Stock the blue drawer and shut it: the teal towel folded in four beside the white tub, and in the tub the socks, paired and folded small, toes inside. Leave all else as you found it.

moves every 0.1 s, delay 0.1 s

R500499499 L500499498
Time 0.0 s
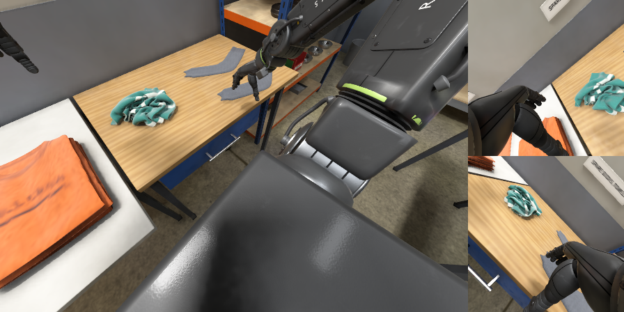C559 R511584368500600500423500564080t513490603i518589604m503590605r489590602l476588586e565488315 L408533324500600500577500436081t513510603i518411604m503410605r489410602l476412586e422492232 E450559

E509491
E527473
E545455
E548452
hold
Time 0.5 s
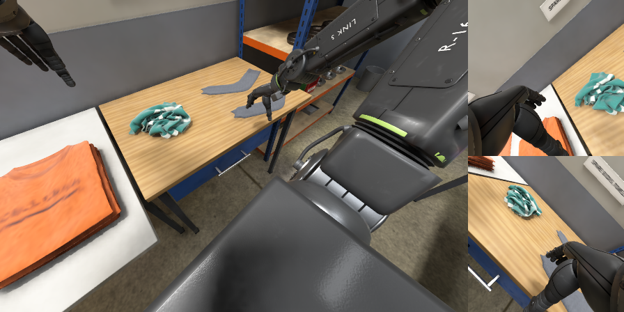C552 R527586364500600500432500573080t513490603i518589604m503590605r489590602l476588586e574490305 L419535332500600500568500427081t513510603i518411604m503410605r489410602l476412586e422494239 E457552

R500499498
hold
hold
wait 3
R500498499
R500494499e500495501 L500495498e500496501
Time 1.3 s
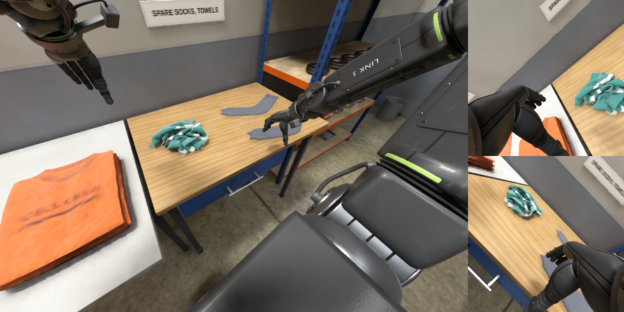C547 R538587360500600500438500578080t513490603i518589604m503590605r489590602l476588586e580491297 L428537337500600500562500422081t513510603i518411604m503410605r489410602l476412586e423495245 E462547

R500487499e500488501 L500487498e500488501
R500479498e500480501 L500478498e500480501
R500471498e500474499 L500471498e501476501
R500467498e499472497 L500467498e502474502
R500468499e499473498 L500469499e502474502
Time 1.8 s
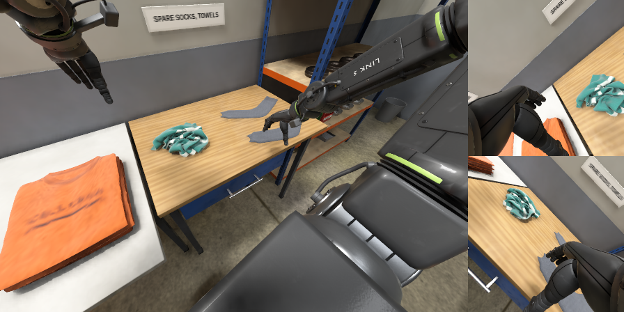C547 R538587360500600500438500578080t513490603i518589604m503590605r489590602l476588586e580490296 L428536337500600500562500422081t513510603i518411604m503410605r489410602l476412586e423494244 E462547

R500472499e500474500 L500472499e501475502
R500474499e500475502 L500474499e500475501
R500474499e500475502 L500474498e500475501
R500474498e500475502 L500475498e500475501
R500474498e500475502 L499474498e500475501
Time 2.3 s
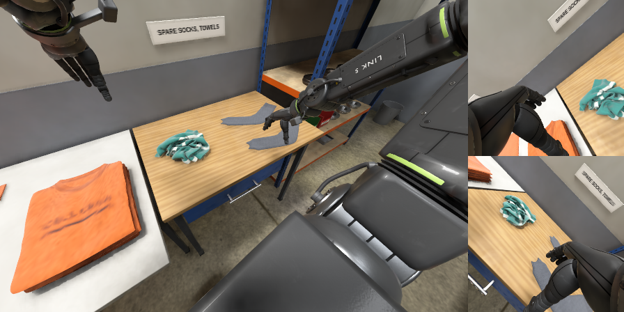C547 R538586360500600500438500578080t513490603i518589604m503590605r489590602l476588586e580491295 L428535337500600500562500422081t513510603i518411604m503410605r489410602l476412586e424495245 E462547

R500473498e500474502 L499473498e500475501
R499475499e499475503 L500475498e500475501
R499481499e499478506 L500481498e499477501
R500489499e500486506 Le499485501
hold
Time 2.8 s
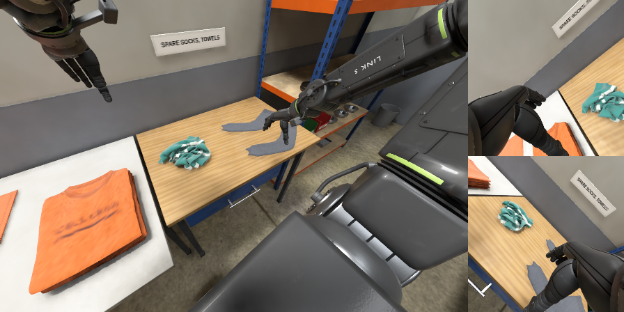C547 R538586360500600500438500579080t513490603i518589604m503590605r489590602l476588586e580491296 L428536337500600500562500421081t513510603i518411604m503410605r489410602l476412586e423495245 E462547

hold
hold
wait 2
Li501500500r500507501l500501501
Lm501500500r500532497l501517506
Li502500500m502500500r501553476l505544499
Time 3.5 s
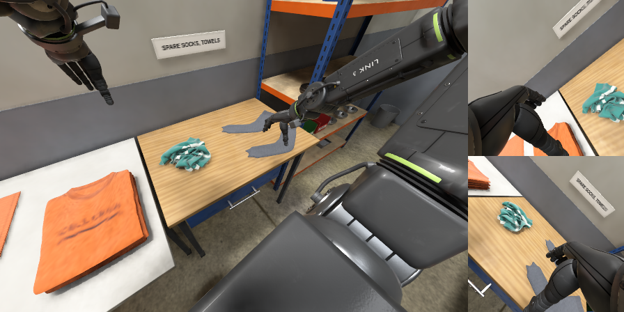C547 R538588360500600500438500578080t513490603i518589604m503590605r489590602l476588586e580491297 L428537337500600500562500422081t513510603i518411604m503410605r490411602l476412586e423495244 E462547

Lr502547460l506553476
Lr501524458l504536460
Lr501504475l501512466
Lr500500491l500499485
Lr500499497l501500497
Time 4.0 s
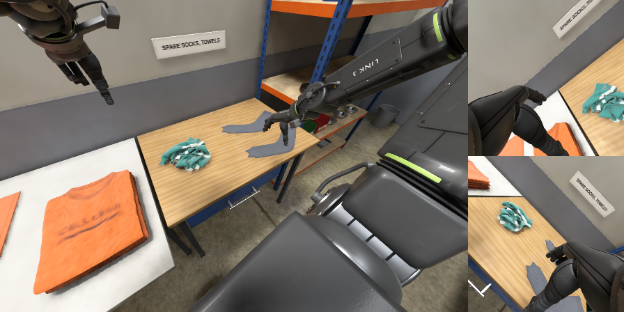C547 R538588360500600500438500578080t513490603i518589604m503590605r489590602l476588586e580491297 L428537337500600500562500422081t513511603i520411604m505410605r491467558l482468555e423495244 E462547

Lr500500499l501500498
Ri501500500r500493501l500499501
Rm501500500r500468497l501483506
Ri502500500m502500500r501447475l505456499
Rr502454458l506447476
Rr502476461l504464460
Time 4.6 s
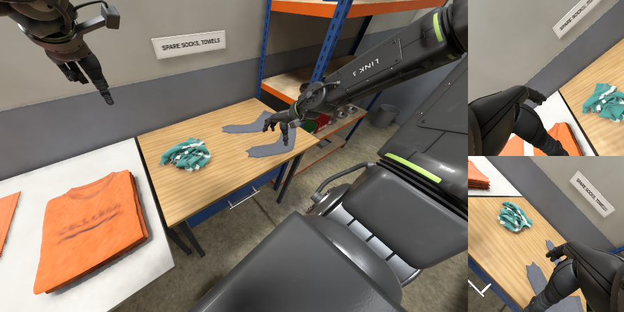C547 R538587360500600500438500578080t513490603i519589604m504590605r490557598l478568592e580491297 L428537337500600500562500422081t513511603i520411604m505410605r491466556l482467550e423495244 E462547

Rr501495479l502487468
Rr500500491l500500485
Rl501500496
R499499499r500501497
R496499501502500503500l500500499
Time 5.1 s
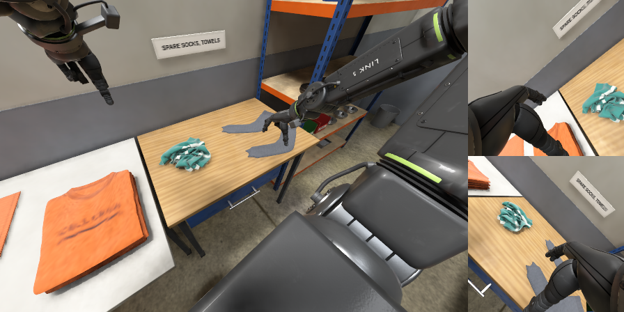C547 R538587360500600500438500578080t513489603i520589604m505590605r491533557l482532552e580491297 L428537337500600500562500422081t513511603i520411604m505410605r491466556l482467550e423495244 E462547

R491499507505500507500
R485499513508501512500
R479499520511502516500l500501499
R475498526514504519500e532543517
R472499531515506520500e535556521
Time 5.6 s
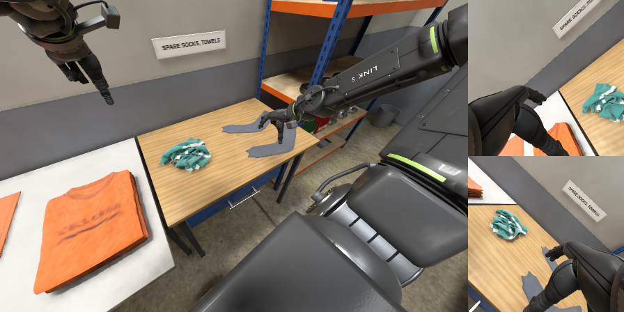C547 R533587365488599507439487579080t513489603i520589604m505590605r492534556l482532551e586497299 L428537337500600500562500422081t513511603i520411604m505410605r491466556l482467550e423495245 E462547

R471502534515510520500e535568524
R469507533512513518500e529579528
R466514529508515515500e519586531
R460521521502514510500e506591534
R454527513497512504500e493591535
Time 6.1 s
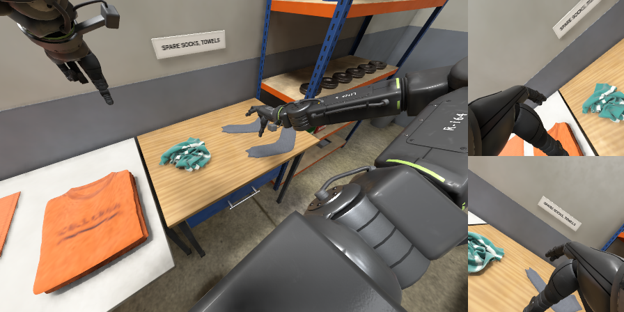C547 R520589379465589529459457581080t513489603i520589604m505590605r492534556l482533550e599525309 L428537337500600500562500422081t513511603i520411604m505410605r491466556l482467550e423495244 E462547

R450528504494508496500e480587535
R447527494492502488500e466579534
R444523483490496483500
R444518473489490481500
R447512467489485481500
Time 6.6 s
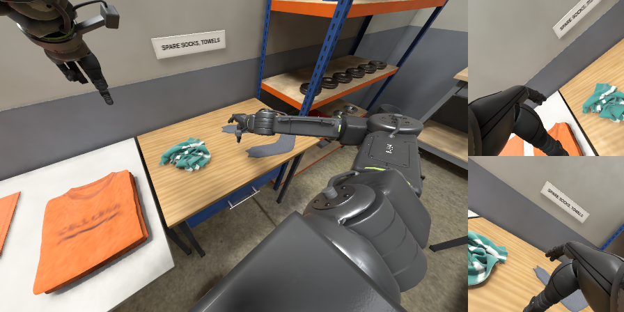C547 R499601381474593525465467588080t513489603i520589604m505590605r492534556l482533550e590560324 L428537337500600500562500422081t513511603i520411604m505410605r491466556l482467550e423495244 E462547

R454506466491483483500e454534520
R463502469493484487500e461526514
R475500476495487491500
R486498485497492495500
hold
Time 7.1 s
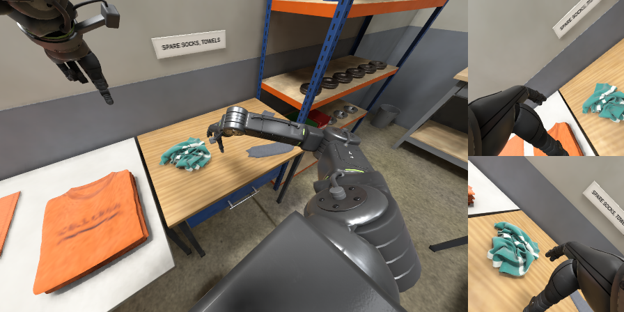C547 R482604368493599509441489580080t513489603i520589604m505590605r492534556l482533550e573575332 L428537337500600500562500422081t513511603i520411604m505410605r491466556l482467550e424495244 E462547

R498499497499499499500
hold
hold
hold
hold
